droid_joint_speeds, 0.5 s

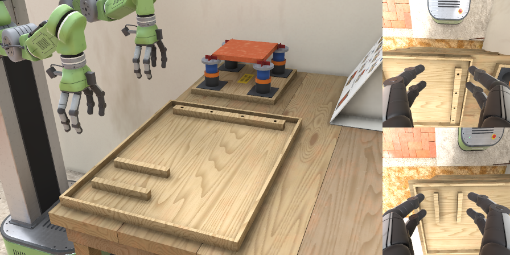R joints 24 13 73 30 114 155 0, 527 -407 985, 1 1 -100, 0 100 1, 84, tips 18 -50 147, 18 50 146, -18 51 146, -18 -51 147. L joints -26 14 75 24 119 149 54, 526 -26 988, 1 1 -100, 0 100 1, 86, tips 19 51 147, 18 -51 147, -18 -50 147, -18 50 147. Torso joints 691. Base. Camera 1245 -1302 1515, -37 81 -46, 92 39 -5

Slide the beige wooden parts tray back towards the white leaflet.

[0.03, -0.07, 0.09, 0.01, -0.01, 0.02, -0.05, 0.33, 0.000, 0.000, 0.000, 0.000, 0.000, 0.000, 0.000, 0.000, 0.000, 0.000, 0.000, 0.000, -0.03, -0.06, 0.09, 0.00, -0.04, 0.04, 0.00, 0.31, 0.000, 0.000, 0.000, 0.000, 0.000, 0.000, 0.000, 0.000, 0.000, 0.000, 0.000, 0.000, 0.000, -0.023, -0.003, -0.013]
